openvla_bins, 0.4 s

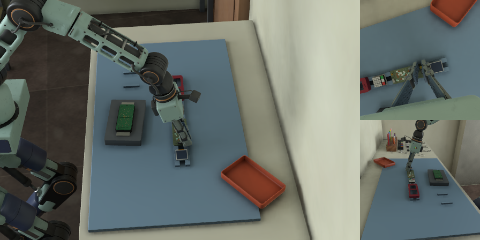R 17 52 1772, 31 67 68, 6 70 -71, 12. Camera 1319, -2 -72 -70

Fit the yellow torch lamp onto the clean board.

128 128 128 128 128 128 14
